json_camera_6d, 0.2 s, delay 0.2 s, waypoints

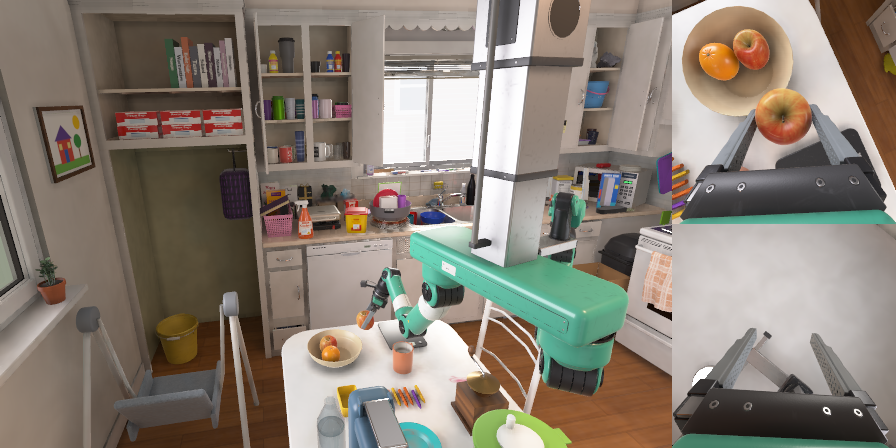R 697 -157 1186, 19 -97 17, -91 -11 39, 80. L 123 410 1686, -41 83 37, 15 -34 93, 74. Base. Camera 1780, -2 -95 -30
{"right": {"position": [0.697, -0.157, 1.186], "rotation": [0.363, 0.230, 0.903, -0.913, -0.107, 0.394], "gripper": 0.080}, "left": {"position": [0.123, 0.410, 1.686], "rotation": [-0.900, -0.435, -0.018, 0.148, -0.345, 0.927], "gripper": 0.074}, "base": [0.000, 0.000, 0.000]}

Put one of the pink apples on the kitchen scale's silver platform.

{"right": {"position": [0.697, -0.157, 1.186], "rotation": [0.366, 0.234, 0.901, -0.912, -0.103, 0.397], "gripper": 0.080}, "left": {"position": [0.228, 0.383, 1.750], "rotation": [-0.830, -0.508, 0.232, 0.434, -0.326, 0.840], "gripper": 0.070}, "base": [0.000, 0.000, 0.000]}
